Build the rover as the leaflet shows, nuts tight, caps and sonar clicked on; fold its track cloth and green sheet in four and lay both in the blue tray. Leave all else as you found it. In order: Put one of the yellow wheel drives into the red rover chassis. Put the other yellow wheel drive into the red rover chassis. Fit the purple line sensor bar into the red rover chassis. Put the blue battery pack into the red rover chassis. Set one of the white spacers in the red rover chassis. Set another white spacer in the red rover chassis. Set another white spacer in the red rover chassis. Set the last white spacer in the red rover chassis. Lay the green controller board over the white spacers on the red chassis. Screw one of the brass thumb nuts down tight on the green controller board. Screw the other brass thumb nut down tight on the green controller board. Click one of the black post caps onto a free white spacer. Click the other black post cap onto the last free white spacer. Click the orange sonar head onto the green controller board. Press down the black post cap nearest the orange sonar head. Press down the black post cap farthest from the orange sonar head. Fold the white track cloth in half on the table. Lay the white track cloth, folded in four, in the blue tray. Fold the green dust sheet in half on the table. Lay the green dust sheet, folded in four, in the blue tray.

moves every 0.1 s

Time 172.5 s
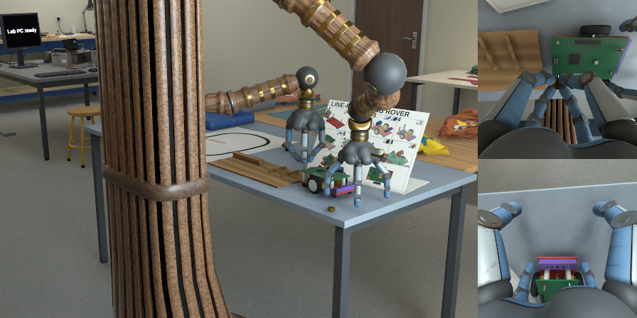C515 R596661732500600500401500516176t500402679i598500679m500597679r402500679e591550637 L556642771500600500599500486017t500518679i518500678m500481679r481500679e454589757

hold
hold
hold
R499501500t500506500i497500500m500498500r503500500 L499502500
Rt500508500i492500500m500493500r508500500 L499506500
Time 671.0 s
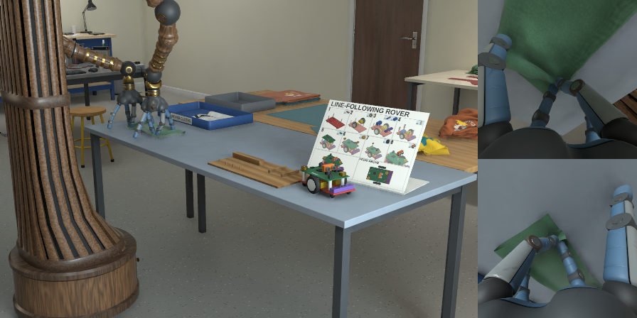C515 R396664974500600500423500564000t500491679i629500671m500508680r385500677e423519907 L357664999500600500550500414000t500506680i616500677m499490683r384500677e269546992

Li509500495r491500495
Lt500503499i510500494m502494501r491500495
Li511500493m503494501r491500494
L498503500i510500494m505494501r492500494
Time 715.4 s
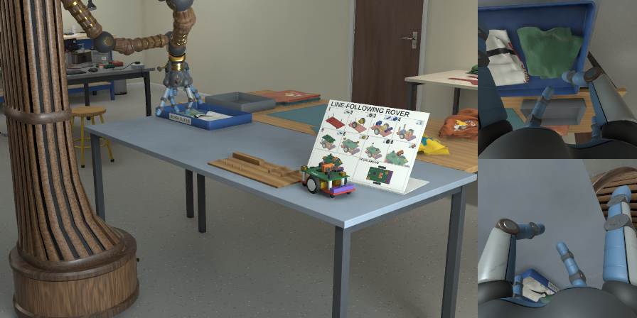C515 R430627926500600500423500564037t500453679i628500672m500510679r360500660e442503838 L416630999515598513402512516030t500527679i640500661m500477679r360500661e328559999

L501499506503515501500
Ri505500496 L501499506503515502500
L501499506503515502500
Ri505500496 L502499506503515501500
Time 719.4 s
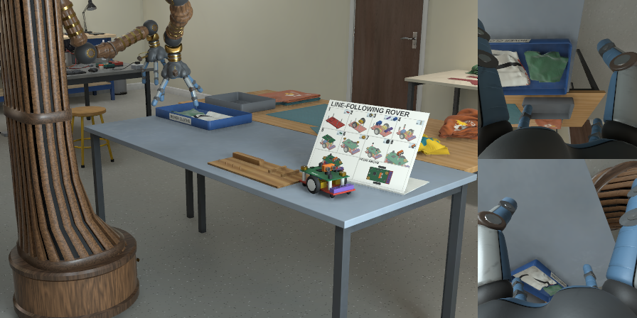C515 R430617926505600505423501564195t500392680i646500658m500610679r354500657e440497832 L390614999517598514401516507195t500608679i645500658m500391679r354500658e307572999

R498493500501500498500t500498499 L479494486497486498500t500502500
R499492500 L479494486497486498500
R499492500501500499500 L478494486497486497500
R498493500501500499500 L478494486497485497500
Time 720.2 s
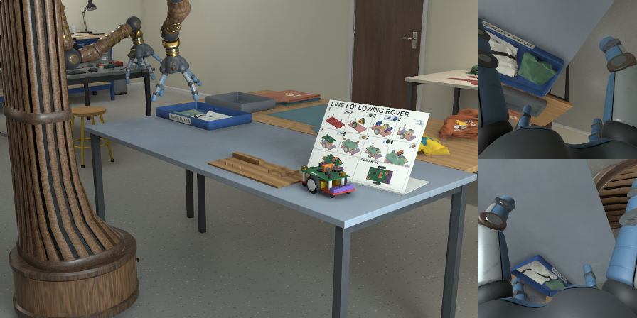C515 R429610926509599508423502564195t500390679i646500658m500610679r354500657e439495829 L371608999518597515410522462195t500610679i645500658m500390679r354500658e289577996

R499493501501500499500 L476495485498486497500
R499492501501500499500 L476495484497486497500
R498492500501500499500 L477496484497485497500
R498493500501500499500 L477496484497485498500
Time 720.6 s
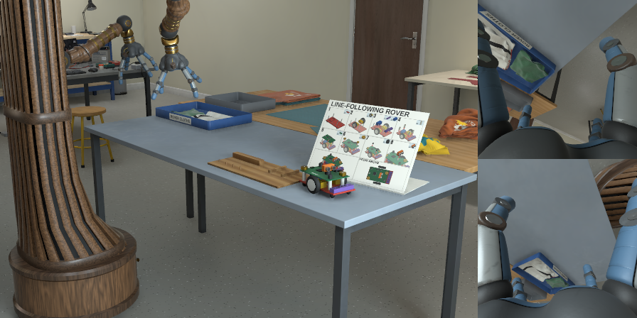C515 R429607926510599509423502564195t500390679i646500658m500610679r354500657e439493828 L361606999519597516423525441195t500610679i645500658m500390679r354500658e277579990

R499493500501500499500 L476496483497486498500
R499492500501500499500 L475497483497486497500
R498492500501500498500 L476498484497486497500
R497493500 L477498485497487498500
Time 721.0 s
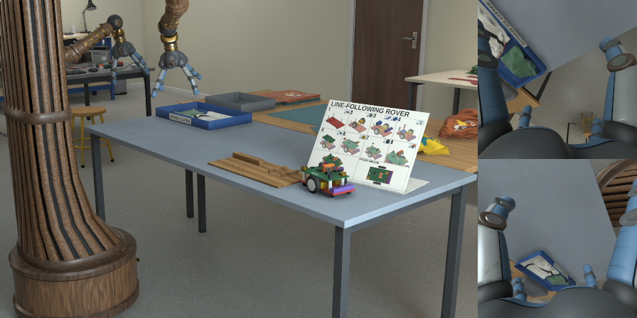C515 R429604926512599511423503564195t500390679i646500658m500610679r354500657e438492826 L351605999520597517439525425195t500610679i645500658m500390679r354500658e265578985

R498494500 L479498486498488498500
R499495500 L484499489498491498500
R499497500501500499500 L488499492499494499500
R499498500 L493499495499497499500
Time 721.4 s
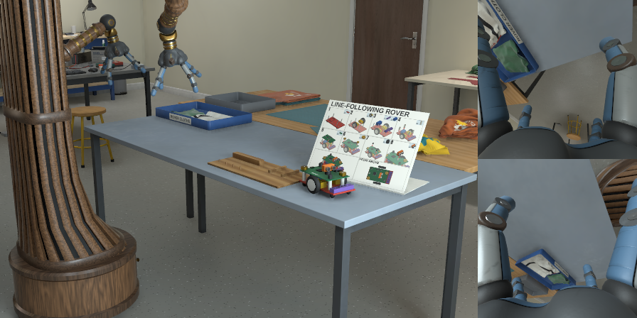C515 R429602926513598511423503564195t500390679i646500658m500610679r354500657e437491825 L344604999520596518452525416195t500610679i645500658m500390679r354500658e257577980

L497500498
hold
hold
hold
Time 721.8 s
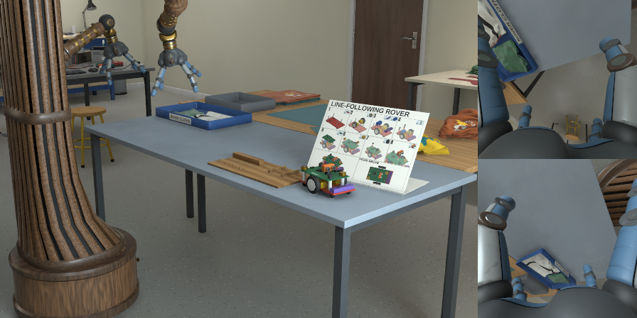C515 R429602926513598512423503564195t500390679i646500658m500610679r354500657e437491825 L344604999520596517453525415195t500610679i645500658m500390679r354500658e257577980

hold
R497499500 L498500500
hold
R498499501 L498500501
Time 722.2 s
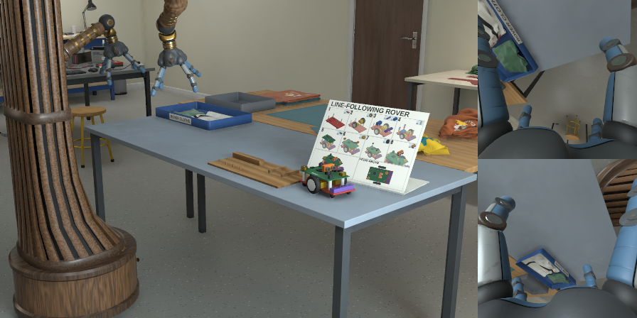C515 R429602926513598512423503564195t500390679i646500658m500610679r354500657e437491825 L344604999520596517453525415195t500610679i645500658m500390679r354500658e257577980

hold
hold
hold
hold
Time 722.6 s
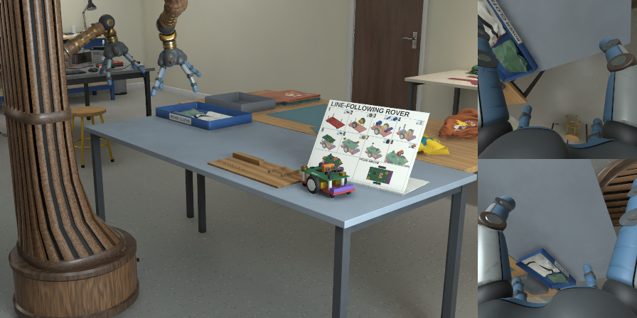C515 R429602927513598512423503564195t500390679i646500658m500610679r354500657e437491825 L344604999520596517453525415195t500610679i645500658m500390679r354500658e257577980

hold
hold
hold
hold
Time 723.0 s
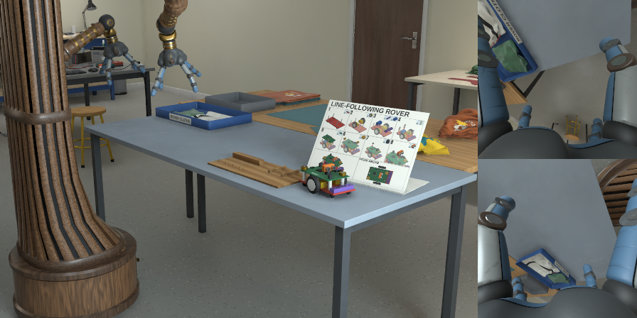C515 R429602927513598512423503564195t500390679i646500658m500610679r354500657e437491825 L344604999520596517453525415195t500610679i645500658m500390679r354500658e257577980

hold
hold
hold
hold
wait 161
done
